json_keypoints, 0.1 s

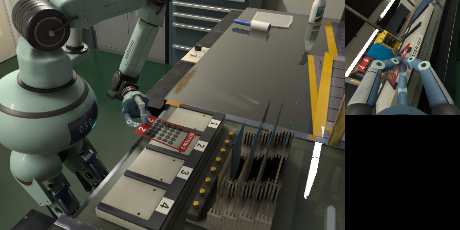R 245 50 838, 67 -74 -5, -9 -1 -100, 0, tips 0 -8 146, 5 3 146, -5 4 146. Base. Camera 613 -677 1428, -29 77 -57, 93 36 1
{"arm": {"points": [164.0, 138.5, 843.2, 245.7, 50.2, 847.5, 244.0, 49.9, 827.6], "thumb": [0.0, -8.3, 145.9], "index": [5.2, 3.5, 145.9], "middle": [-5.4, 3.7, 145.7]}, "base": [0.0, 0.0, 0.000]}

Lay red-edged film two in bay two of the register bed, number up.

{"arm": {"points": [172.2, 138.7, 829.6, 253.4, 49.5, 838.8, 251.5, 50.0, 808.2], "thumb": [0.0, 8.2, 137.0], "index": [-13.9, -8.3, 130.8], "middle": [13.8, -8.3, 130.7]}, "base": [-0.1, 0.0, 0.000]}
